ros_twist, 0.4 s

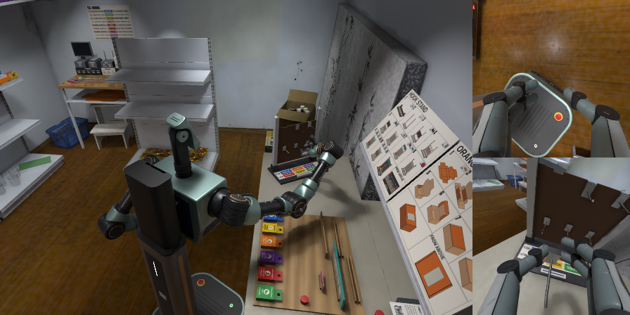R 710 -196 1020, 38 79 -48, 92 -28 27, 14, tips 0 -11 145, 12 23 147, -12 18 145. L 53 293 571, -34 14 -93, 82 52 -22, 39, tips 0 29 146, 12 -28 146, -12 -28 147. Base. Camera -569 -786 1878, 65 53 -55, 62 -78 -3

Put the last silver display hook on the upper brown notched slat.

right_twist: {linear: {x: 0.002, y: 0.016, z: 0.008}, angular: {x: 0.00, y: 0.00, z: 0.00}}
right_gripper: {position: 0.000}
right_thumb: {thumb_x: 0.000, thumb_y: 0.000, thumb_z: 0.000}
right_index: {index_x: 0.000, index_y: 0.000, index_z: 0.000}
right_middle: {middle_x: 0.000, middle_y: 0.000, middle_z: 0.000}
left_twist: {linear: {x: 0.000, y: 0.000, z: 0.000}, angular: {x: 0.00, y: 0.00, z: 0.00}}
left_gripper: {position: 0.040}
left_thumb: {thumb_x: 0.000, thumb_y: 0.000, thumb_z: 0.000}
left_index: {index_x: 0.000, index_y: 0.000, index_z: 0.000}
left_middle: {middle_x: 0.000, middle_y: 0.000, middle_z: 0.000}
cmd_vel: {linear: {x: 0.000, y: 0.000}, angular: {z: 0.000}}
